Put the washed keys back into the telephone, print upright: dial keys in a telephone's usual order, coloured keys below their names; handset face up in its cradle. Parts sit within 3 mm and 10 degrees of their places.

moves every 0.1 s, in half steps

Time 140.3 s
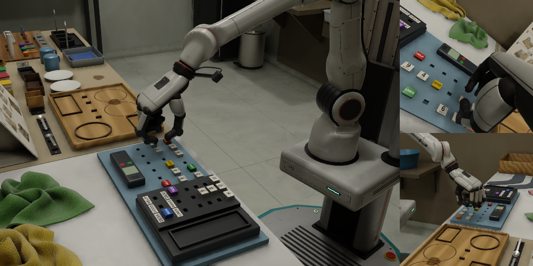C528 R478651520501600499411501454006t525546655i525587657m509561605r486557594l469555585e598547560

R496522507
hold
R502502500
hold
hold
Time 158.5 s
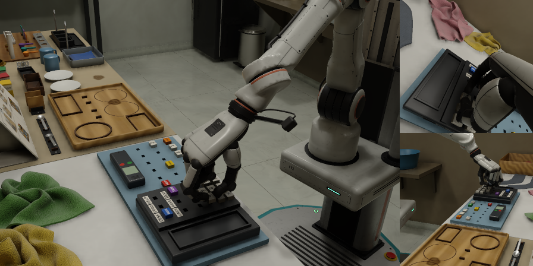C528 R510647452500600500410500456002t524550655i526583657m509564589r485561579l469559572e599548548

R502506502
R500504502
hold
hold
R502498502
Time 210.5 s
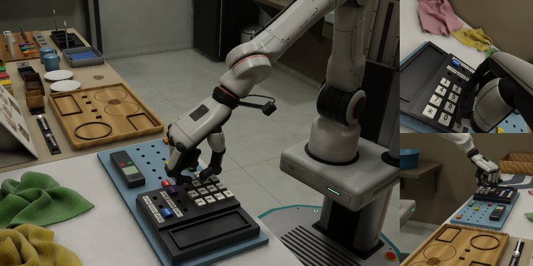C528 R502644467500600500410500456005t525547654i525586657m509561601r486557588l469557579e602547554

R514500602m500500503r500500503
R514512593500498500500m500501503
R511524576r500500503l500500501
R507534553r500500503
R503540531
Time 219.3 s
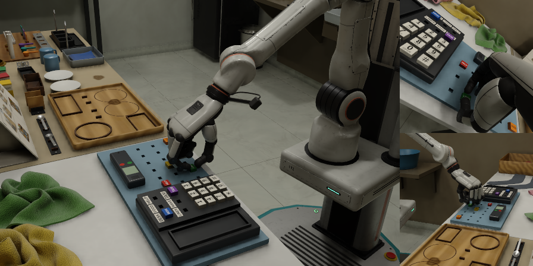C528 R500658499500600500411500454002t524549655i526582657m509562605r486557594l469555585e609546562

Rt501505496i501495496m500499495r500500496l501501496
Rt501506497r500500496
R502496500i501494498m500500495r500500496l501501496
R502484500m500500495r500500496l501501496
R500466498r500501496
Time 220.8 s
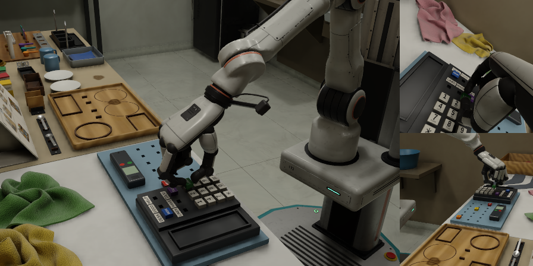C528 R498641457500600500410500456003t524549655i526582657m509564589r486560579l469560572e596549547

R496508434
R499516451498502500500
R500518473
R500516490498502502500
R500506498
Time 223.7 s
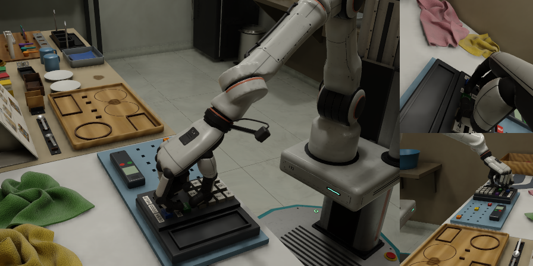C528 R497649445500600500408500460003t525549655i526582657m509564589r486560579l469560572e590552538

R500482508t499498500i500502500
R498474520t499497500i499505500m500499504r500499502l500499502
R493478550t500499500i499504500m500499508r500498508l501497507
R487486577500498500500m500499508r500498507l501498505
R484492597i500500499m500500509l501498508
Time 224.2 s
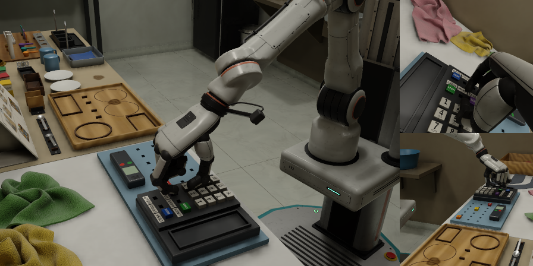C528 R495644458500600500409500459007t524547655i525587657m509563597r486557586l469557577e593550544

R483496603500498500500m500500503r500500503l501499506
R483498603500496500500m500500503r500500503l501499506
R483500605m500500503r500500503
R483502605r500500503
R483504601502498500500m499500503r500500503
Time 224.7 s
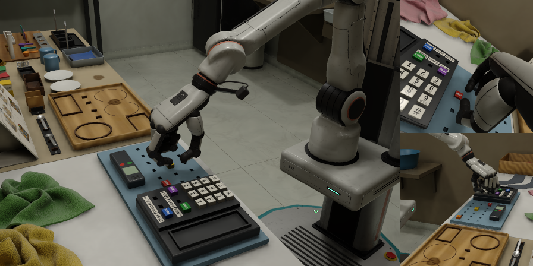C528 R490645486500600499410499457006t524547655i525587656m509563602r486557591l470556584e601547556

R483512595m499500502r500500503
R485522583502498498500m500499502
R490532561502498498500m500499502
R493536541502498500500r500500501
R497530522
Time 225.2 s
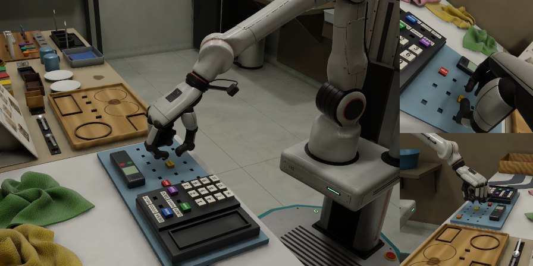C528 R486652503500600499411500455006t524547655i525587656m509562605r486557593l470556584e602547559

R500522508502498500500
R500510502
hold
hold
hold
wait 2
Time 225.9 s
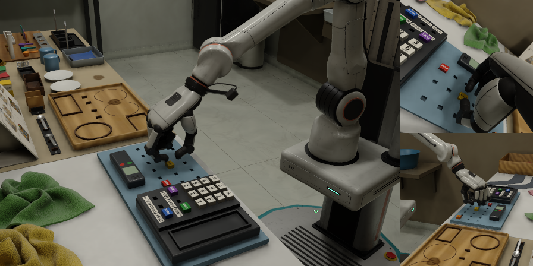C528 R486654504500600500411500454006t524547655i525587656m509562605r486557594l470556584e601547559

R502500498
R503500497
hold
hold
hold
R496506499
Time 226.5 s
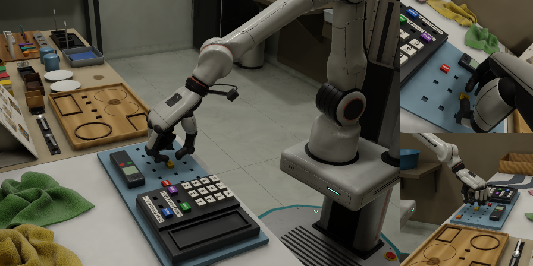C528 R486654503500600500411500454006t524547655i525587656m509562605r486557594l470556584e601547559

R492512498500498500500
R494514499
R498510500
R500506500
R500504500
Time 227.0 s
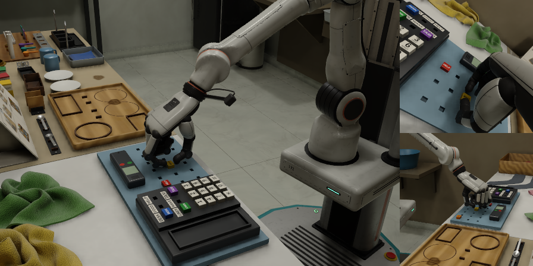C528 R485658503500600500412500453006t524547655i525587656m509562605r486557594l470556584e598547558

hold
hold
Rt500503500i500498500
Rt500505500i500495500
hold
Rt500499500i500495500
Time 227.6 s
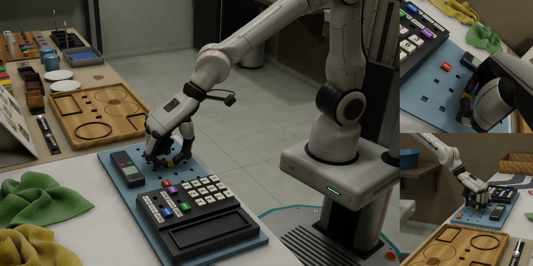C528 R485658503500600500411500453002t524550655i525584657m509562605r486557594l470556584e598547558

Ri501495500
Rt500501499i500498499r500500499
Rt501505498i501498498m500500497r500500497l500500498
Rt501507497i501497497m500500495r500500496l501500496
R502496500r500500496
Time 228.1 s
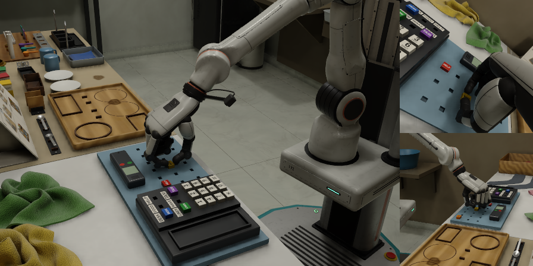C528 R485658503500600500411500453002t525549655i526582656m509562602r486557591l470556582e598547558

R502484500t501507498i501495498m500500495r500500496l501501496
R502468498m500500496r500500496l501501496
R503446486m500500496r500500496
R505432468i500494497m500500496r500501496l500501497
R509438441t500506497m500500496r499501496l500501497
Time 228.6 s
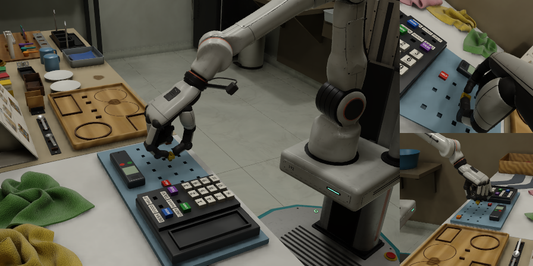C528 R486647499500600500411500454001t525550655i526583657m509562596r487557585l470557577e601547559

R514458419m500500496r499501496l500501497
R515474405500502500500m500501496r499501497l500501497
R516486403
R516494401498502500500m500502498r500502498l500501498
R516500401498502500500
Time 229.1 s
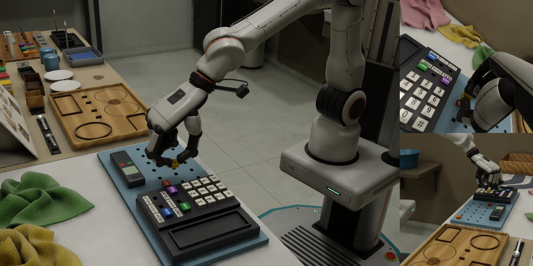C528 R490641474500600501411500455002t524549655i525583657m509563590r486558581l469559573e597548553

R516502409498502500500
R514502421498502500500m500500499r499502499
R512508439498502502500
R508514455498502502500
R505516477498504500500
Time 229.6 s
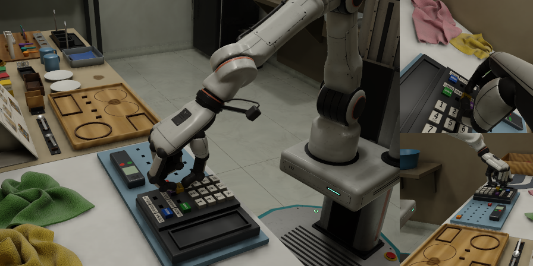C528 R493643454500600500409500458002t524549655i525583657m509564589r485561579l469559572e591551543

R504516493
R502508500
hold
hold
hold
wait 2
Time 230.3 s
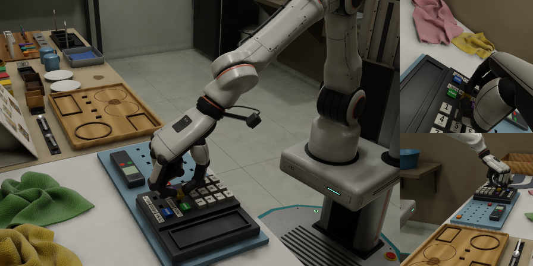C528 R493645453500600500409500459002t524549655i525583657m509564589r485561579l469559572e591551542

R499498504
hold
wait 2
R502500500500498500500
R502502500500494500500
R502506502
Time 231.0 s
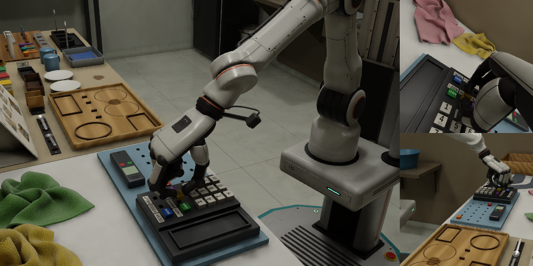C528 R493646453500600500410500457002t524549655i525583657m509564589r485561579l469559572e590551542

R502506502
R502508502
R502508502
R502510502
hold
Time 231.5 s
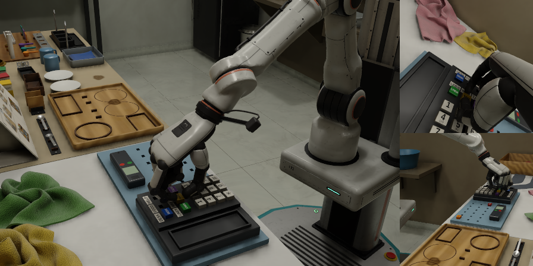C528 R493649453500600500410500456002t524549655i525583657m509564589r485561579l469559572e590551542

hold
hold
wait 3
Rt501504498i501496498
R500496502t500501500i500499500
Rt500499500i500501500
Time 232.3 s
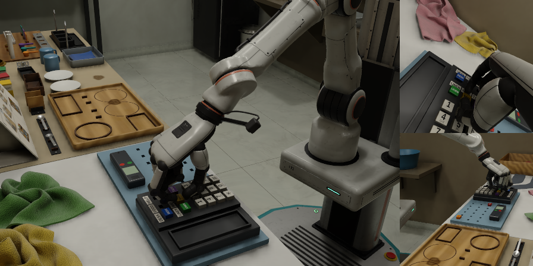C528 R493649453500600500410500456002t525549655i526583657m509564589r485561579l469559572e590551542

R502494502t500498500i500502500
R500484508t500497500i500503500
R500474520500498500500i500503500m500499506r500498505l501498505
R495476548m500499508l500498505
R491484578m500499508r500498510l501497508
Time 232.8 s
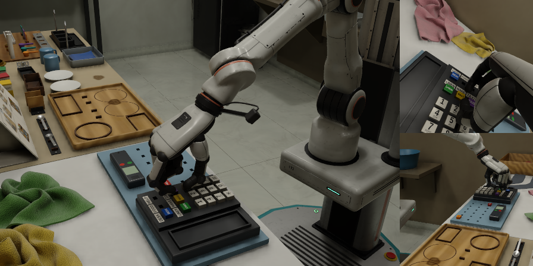C528 R493645458500600500410500455006t524547655i525586657m509563594r486559583l469558576e592550545

R488494598m500500509r500499507l500499505
R486498606m500500508r500500505l500500504
R486498608500500500500m500498505r500500503l501500502
R488498606m500500503r500500503l501500502
R488498606m500500502l501500502
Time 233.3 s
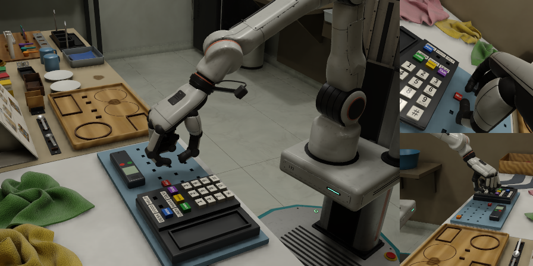C528 R489644486500600499411500455006t524546655i526587657m509561604r486558591l469556582e600547556

R487498604502498500500r500499502l501500502
R486498606
R486500606r500499501l501499501
R488502606l500499501
R487506602
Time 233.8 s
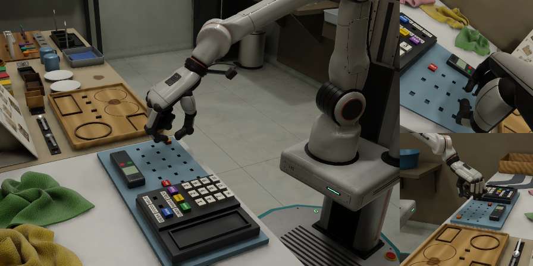C528 R486644511500600499411499454007t524546655i526587657m509562605r486557594l470556584e606546562

R489516596
R489522586
R492530564
R497536542
R499534522502498500500
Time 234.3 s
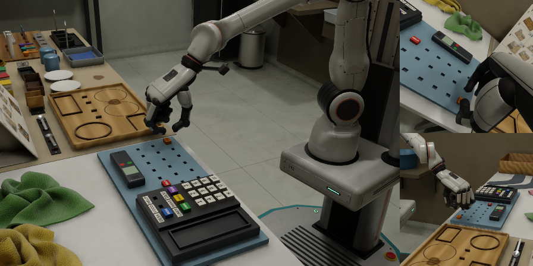C528 R483651534500600499411500454007t524546655i526587657m509562605r486557594l469555585e604546562

R500522508
R502512502
hold
hold
hold
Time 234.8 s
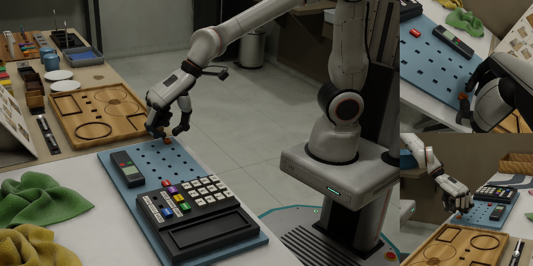C528 R483654536500600499412500453007t524546655i526587657m509562605r486557594l469555585e603547562

hold
R500498498
hold
R500500498
hold
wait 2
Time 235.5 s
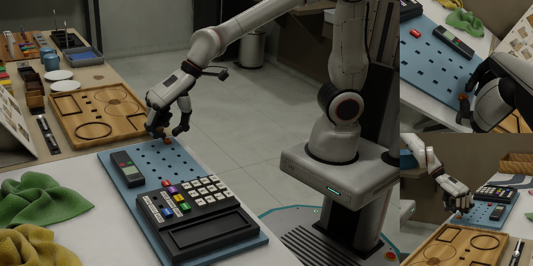C528 R482654535500600499412500453007t524546655i526587657m509562605r486557594l469555585e603547562

R498504498
R495512497500502500500
R497514497
R500510500
R502506500
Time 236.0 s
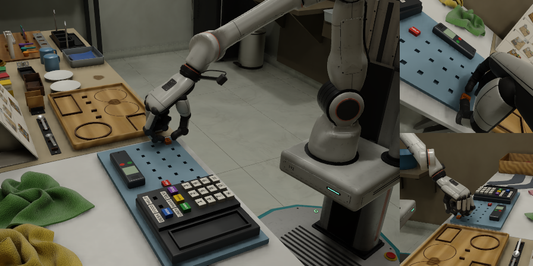C528 R482657535500600499411500454007t524546655i526587657m509562605r486557594l469555585e601547562

R500504500
R500502500
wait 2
Rt500503500i500497500
Rt500506500i500495500
Ri500495500
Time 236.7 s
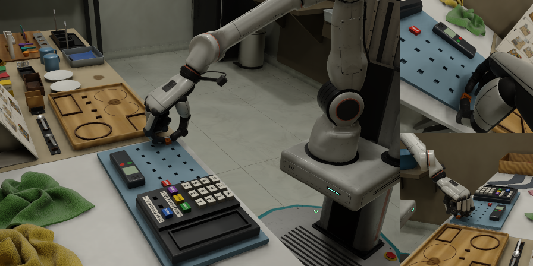C528 R482658535500600499411500454003t524549655i526584657m509562605r486557594l469555585e600547562

Ri500495500
Rt500500499i500498499
Rt501502497i501496497m500500498r500500498l501500498
Rt501505496i501495496m500499495r500500496l501501496
Rt501506497i501495497r500500496
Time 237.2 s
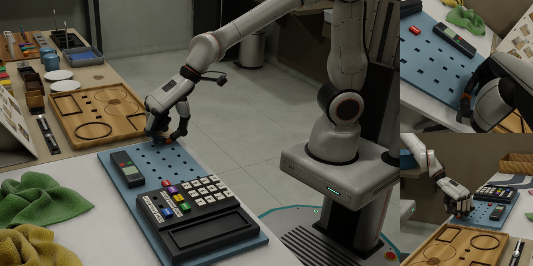C528 R482658535500600499411500454002t525549655i526582656m509562603r486557592l470555583e601547562

R502496500t501507497i501495498m500500495r500500496l501501496
R502484500m500500495r500500496l501501496
R501466496r500501496
R500446482m500500496r500501496l500501497
R502434462i501494497m500500496r500501496l500501497
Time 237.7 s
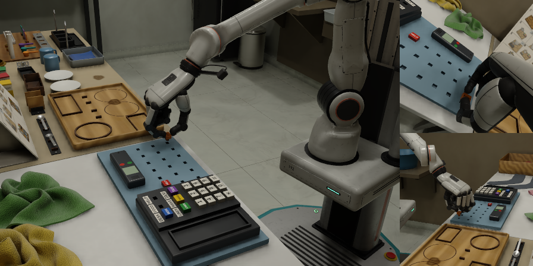C528 R482651533500600499411499454001t525549655i526582657m509561596r486557586l470557577e604546562

R502442435
R503458415m500501496r500501496l500501497
R504476402
R502486400
R502494398m500502498r499502498l500501499
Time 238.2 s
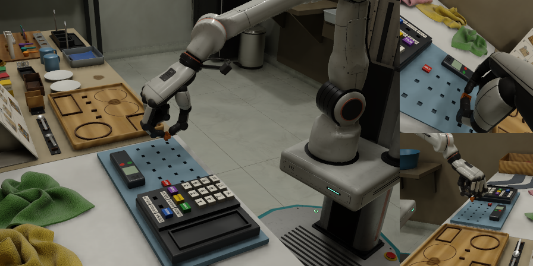C528 R482641510500600500411500454002t525549655i526582657m509562591r486558581l469559573e603547560

R502496398
R502498398
R504500398498502500500
R504500398
R502498398
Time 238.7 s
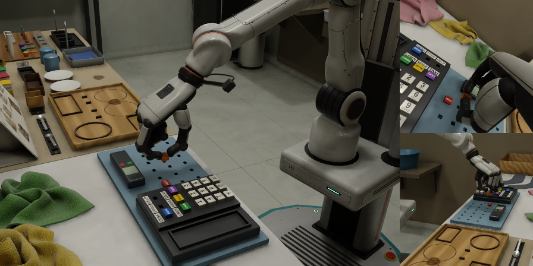C528 R483641482500600501410501455003t525549655i526582657m509564589r486560580l469560572e595548553

R502498398498502502500r500502499
R504498400
R504500409
R502502418
R503508433
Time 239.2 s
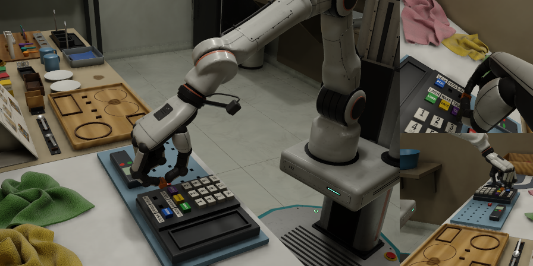C528 R483641455500600501410500456003t525549655i526582657m509564589r486561579l469560572e586553541

R503514451498502502500
R502518474
R502516490
hold
R500500502
